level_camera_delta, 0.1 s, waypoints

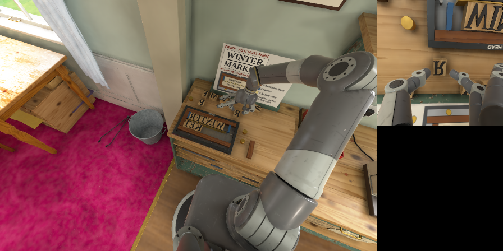R 305 807 571, -5 100 2, -93 -5 38, 45, tips 0 -35 176, 30 122 159, 0 33 178, -30 125 157. Base. Camera 878, 0 87 50, 100 0 0

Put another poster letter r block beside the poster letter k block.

R500522501501499500499t500501500i500504496m500499500r500500500 B500500500
